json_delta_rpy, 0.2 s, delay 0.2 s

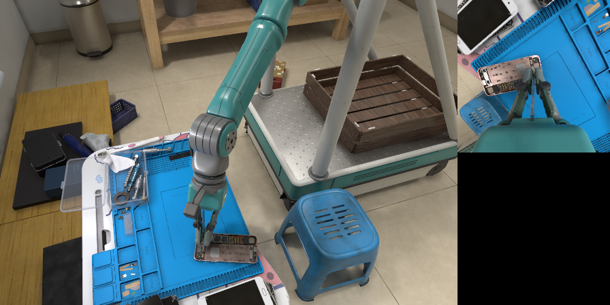R 801 547 41, 22 36 -91, 85 -53 0, 6. Camera 859 895 673, -21 -66 -72, -95 30 1

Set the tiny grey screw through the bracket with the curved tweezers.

{"arm": {"position": {"x": 0.6, "y": 0.5, "z": 0.1}, "rotation": {"roll": 0.4, "pitch": 0.0, "yaw": 0.0}, "grip": 0.01}}
